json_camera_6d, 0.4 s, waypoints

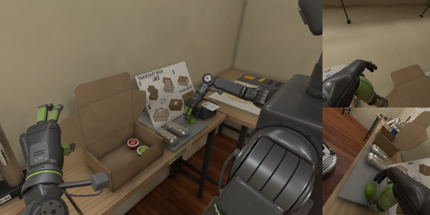R 173 54 1081, -6 87 49, -79 25 -56, 53, tips 15 12 124, 24 80 125, 7 81 125, -10 40 66, -22 39 60. L -243 52 481, -18 -15 97, 28 94 20, 89, tips 15 5 124, 24 -99 125, 6 -99 125, -10 -40 66, -21 -39 60. Base. Camera 1412, 2 -87 -49
{"right": {"position": [0.173, 0.054, 1.081], "rotation": [0.608, 0.419, -0.674, -0.791, 0.253, -0.557], "gripper": 0.053, "thumb": [0.015, 0.012, 0.124], "index": [0.024, 0.080, 0.125], "middle": [0.007, 0.081, 0.125], "ring": [-0.010, 0.040, 0.066], "little": [-0.022, 0.039, 0.060]}, "left": {"position": [-0.243, 0.052, 0.481], "rotation": [0.944, -0.306, 0.122, 0.279, 0.940, 0.196], "gripper": 0.089, "thumb": [0.015, 0.005, 0.124], "index": [0.024, -0.099, 0.125], "middle": [0.006, -0.099, 0.125], "ring": [-0.010, -0.040, 0.066], "little": [-0.021, -0.039, 0.060]}, "base": [0.000, 0.000, 0.000]}

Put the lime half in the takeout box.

{"right": {"position": [0.173, 0.063, 1.086], "rotation": [0.608, 0.420, -0.673, -0.792, 0.254, -0.556], "gripper": 0.040, "thumb": [0.015, 0.018, 0.124], "index": [0.024, 0.072, 0.125], "middle": [0.006, 0.073, 0.125], "ring": [-0.010, 0.040, 0.066], "little": [-0.021, 0.039, 0.059]}, "left": {"position": [-0.243, 0.052, 0.481], "rotation": [0.944, -0.306, 0.122, 0.279, 0.940, 0.196], "gripper": 0.088, "thumb": [0.015, 0.005, 0.124], "index": [0.024, -0.098, 0.125], "middle": [0.006, -0.098, 0.125], "ring": [-0.010, -0.040, 0.067], "little": [-0.021, -0.039, 0.060]}, "base": [0.000, 0.000, 0.000]}
